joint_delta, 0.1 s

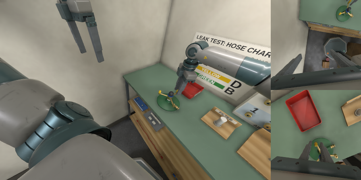R joints 94 0 -87 76 -86 94 -52, 613 110 72, -1 0 -100, -79 -61 0, 36. L joints 27 126 5 123 136 -98 29, 289 449 327, 0 0 -100, 0 -100 0, 128. Torso joints 581. Base. Camera 117 55 489, 55 46 -70, 64 -77 0

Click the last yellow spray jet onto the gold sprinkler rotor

R527504518499521523496500 L501500500500500500500500 B500500500
